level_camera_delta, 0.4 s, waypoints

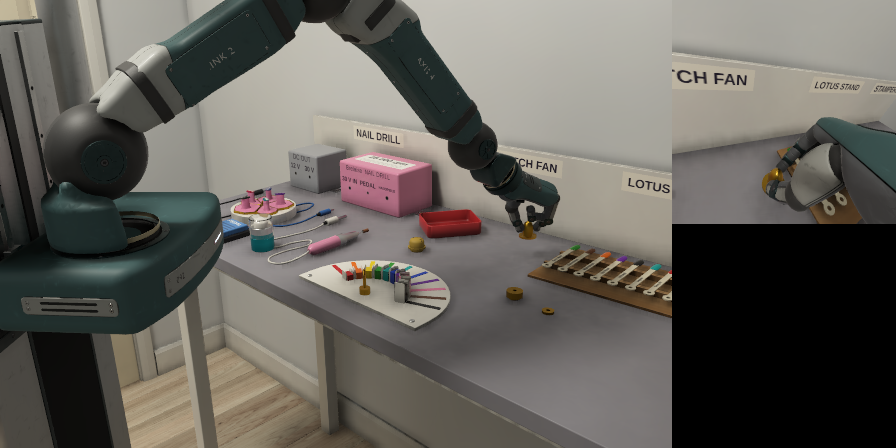R 324 414 1103, 5 89 46, 100 -2 -6, 4, tips 15 33 124, 15 61 125, 6 43 68. Base. Camera 1273, -2 34 94, 100 5 0

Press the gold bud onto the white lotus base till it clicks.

R489494507500498500496t501512496i501488496m500500496 B500500500
